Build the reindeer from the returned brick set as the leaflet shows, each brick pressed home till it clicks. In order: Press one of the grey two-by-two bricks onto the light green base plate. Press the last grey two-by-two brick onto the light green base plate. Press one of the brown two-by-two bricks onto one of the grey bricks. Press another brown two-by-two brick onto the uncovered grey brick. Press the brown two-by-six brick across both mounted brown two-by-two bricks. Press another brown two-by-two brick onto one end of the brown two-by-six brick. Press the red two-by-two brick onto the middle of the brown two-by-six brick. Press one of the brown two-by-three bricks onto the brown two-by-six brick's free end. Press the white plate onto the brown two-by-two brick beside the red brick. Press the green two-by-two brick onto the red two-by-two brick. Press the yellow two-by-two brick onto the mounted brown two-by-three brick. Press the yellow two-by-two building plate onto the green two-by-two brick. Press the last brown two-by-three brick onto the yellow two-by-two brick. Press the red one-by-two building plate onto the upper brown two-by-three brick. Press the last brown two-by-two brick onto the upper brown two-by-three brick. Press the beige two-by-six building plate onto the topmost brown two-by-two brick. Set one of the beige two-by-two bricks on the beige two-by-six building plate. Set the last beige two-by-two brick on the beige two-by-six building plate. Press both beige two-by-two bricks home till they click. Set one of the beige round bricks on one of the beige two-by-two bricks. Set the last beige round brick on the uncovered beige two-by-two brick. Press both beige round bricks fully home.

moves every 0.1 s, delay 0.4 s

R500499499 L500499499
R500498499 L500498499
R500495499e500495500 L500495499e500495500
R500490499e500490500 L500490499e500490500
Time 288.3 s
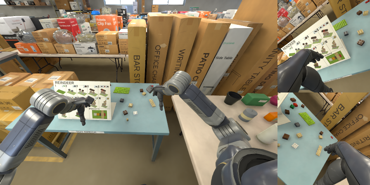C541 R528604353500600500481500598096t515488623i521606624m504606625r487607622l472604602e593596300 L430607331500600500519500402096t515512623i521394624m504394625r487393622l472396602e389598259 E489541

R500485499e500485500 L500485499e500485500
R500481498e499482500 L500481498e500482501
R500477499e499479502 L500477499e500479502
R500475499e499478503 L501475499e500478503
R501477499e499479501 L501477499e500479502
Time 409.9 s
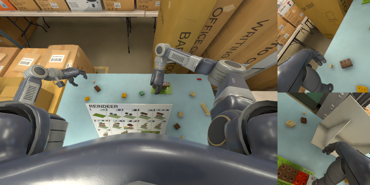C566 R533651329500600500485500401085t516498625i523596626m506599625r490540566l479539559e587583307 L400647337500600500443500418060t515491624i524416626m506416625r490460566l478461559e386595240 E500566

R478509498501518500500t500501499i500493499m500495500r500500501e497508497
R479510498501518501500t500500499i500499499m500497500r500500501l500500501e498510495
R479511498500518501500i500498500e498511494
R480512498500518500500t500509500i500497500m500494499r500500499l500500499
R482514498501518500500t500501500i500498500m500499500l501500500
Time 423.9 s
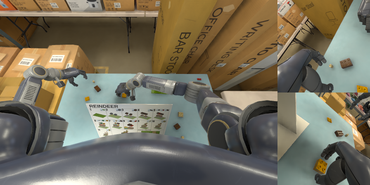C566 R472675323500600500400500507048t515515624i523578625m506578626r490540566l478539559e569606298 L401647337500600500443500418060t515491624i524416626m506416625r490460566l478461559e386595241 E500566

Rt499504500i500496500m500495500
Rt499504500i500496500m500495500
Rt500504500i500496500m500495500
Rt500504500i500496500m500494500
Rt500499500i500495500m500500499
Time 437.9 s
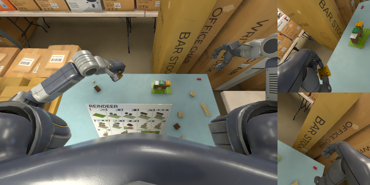C566 R600600338500600500507500600061t515509624i524584625m506585626r490540566l479539560e619588247 L472620330499600499446499416016t517475607i517433608m506455563r490457556l478458550e391592276 E500566

L552503507501492500500e554497532
L551503507501492500500e555496525
L550505507501492499500e554495519
R499499499 L549511506500492499500e552496513
L546518506500492500500e550498506
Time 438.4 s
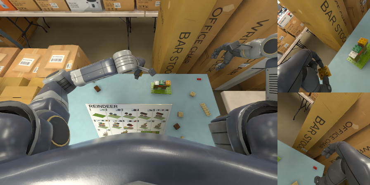C566 R600600338500600500507500600061t515509624i524584625m506585626r490540566l479539560e619588247 L504621335499600499463499407016t517475607i517433608m506455563r490457556l478458550e416592302 E500566

L540528506501492500500e542502499
L531538504501492499500e534507494
L520543502501493499500
L512544501501493499500
L506539500500494499500
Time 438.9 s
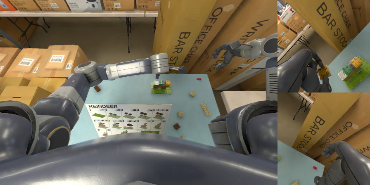C566 R600600338499600500507500600061t515509624i524584625m506585626r490540566l479539560e619588247 L529626339499600499477499403016t517475607i517433608m506455563r490457556l478458550e446590312 E500566

L502531499500495500500
L500518499
hold
hold
L498499499
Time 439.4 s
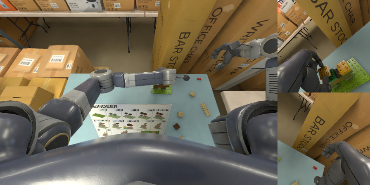C566 R600600338499600500507500600061t515509624i524584625m506585626r490540566l479539560e619588247 L541650341499600499492499400016t517475607i517433608m506455563r490457556l478458550e459596307 E500566

hold
hold
R498499499
L498499499
hold
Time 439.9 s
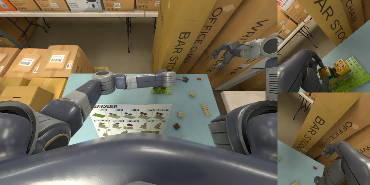C566 R600600338499600500507500600061t515509624i524584625m506585626r490540566l479539560e619588247 L541653341499600500493500400016t517475607i517433608m506455563r490457556l478458550e460598306 E500566

R498499499
hold
hold
L499500497501500499500e498499501
L499500495502500498500e496500501
L498500496
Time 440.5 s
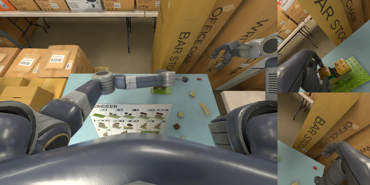C566 R600600338499600500507500600061t515509624i524584625m506585626r490540566l479539560e619588247 L540653341499600500493500400016t517475607i517433608m506455563r490457556l478458550e460598306 E500566

hold
L499501499
hold
L499502498
hold
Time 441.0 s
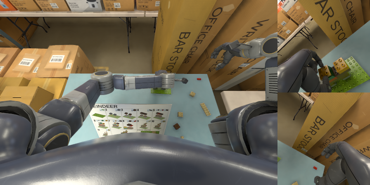C566 R600600338499600500507500600061t515509624i524584625m506585626r490540566l479539560e619588247 L540653340501600501493501400016t517475607i517433608m506455563r490457556l478458550e459598306 E500566

hold
hold
L498499499500500493500
L497498500500500487500
L497498500500500490500
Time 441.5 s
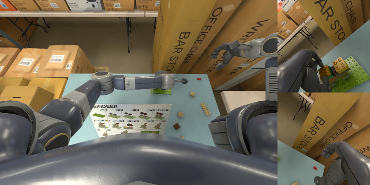C566 R600600338499600500507500600061t515509624i524584625m506585626r490540566l479539560e619588248 L540654340501600501493501400016t517475607i517433608m506455563r490457556l478458550e459598305 E500566

R498498498
L500500499
L500501499
L499502499
L498502498
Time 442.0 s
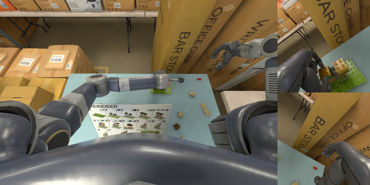C566 R600600338499600500507500600061t515509624i524584625m506585626r490540566l479539560e619588247 L540654340514599501493502400016t517475607i517433608m506455563r490457556l478458550e453601304 E500566

hold
hold
L499501499
hold
Lt499496498i501505498
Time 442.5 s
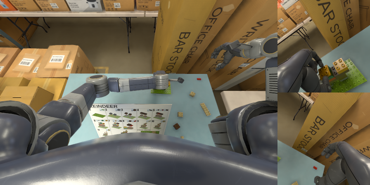C566 R600600338499600500507500600061t515509624i524584625m506585626r490540566l479539560e619588247 L540654340514599501493502400016t517475607i517433608m506455563r490457556l478458550e452602304 E500566

Lt499499499i500502499
Lt500501500i500499500
Lt500503500i500498500
Lt500504500i500496500
Lt499505500i499495500
R499499499 Lt498510504i498488503m500501505r500501504l500502504
Lt498513512i498482515m500500506r500501503l500501503
Lt500515516i499485516m500499507r500502507l501502506
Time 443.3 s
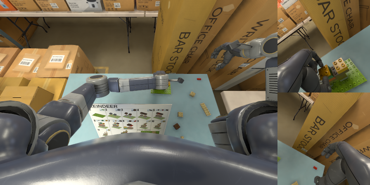C566 R600600338499600500507500600061t515509624i524584625m506585626r490540566l479539560e619588247 L540655340513599501493502400017t517476607i517432608m506455563r490457556l478458550e452602303 E500566

Lt500510512m500500506r500501504l501501503
Li500499503m500501505
Lr500500502l500500502
Lr500500502
Lm500500501r500500502
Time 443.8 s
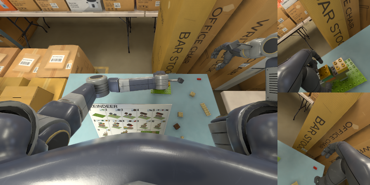C566 R600600338499600500507500600061t515509624i524584625m506585626r490540566l479539560e619588247 L540655340513599501493502400043t515491618i515412622m506456569r490459560l478460554e452602303 E500566

Lr500500502l501500502
hold
L499497499
L499489499
L499480501
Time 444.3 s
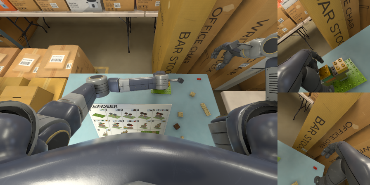C566 R600600338499600500507500600061t515509624i524584625m506585626r490540566l479539560e619588247 L540655340513599501493502400048t515496624i515411625m506457574r490459565l478461558e452602303 E500566

L500480511500500504500e508485511
L502485521499500508500e517479514
L503493522499500509500e520482510
L502501518500500507500e517488505
L500504510500500504500
L499503502
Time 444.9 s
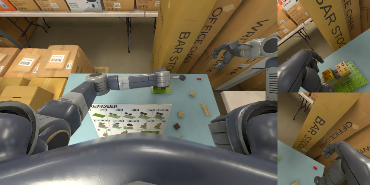C566 R600600338499600500507500600061t515509624i524584625m506585626r490540566l479539560e619588248 L540648342511599501493502400048t515496624i515411625m506457574r490459566l479461559e454599306 E500566

L499501499
L498501499
L498505499
L498509498
L497511497t499499500
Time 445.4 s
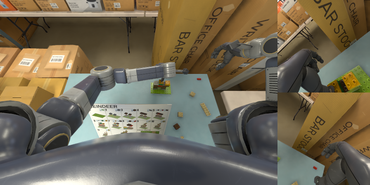C566 R600600338499600500507500600061t515509624i524584625m506585626r490540566l479539560e619587247 L541648350500600500493500400048t515496624i515411625m506457574r490459566l479461559e461593309 E500566

L496513496
L494516496
L493518496
hold
L494517497
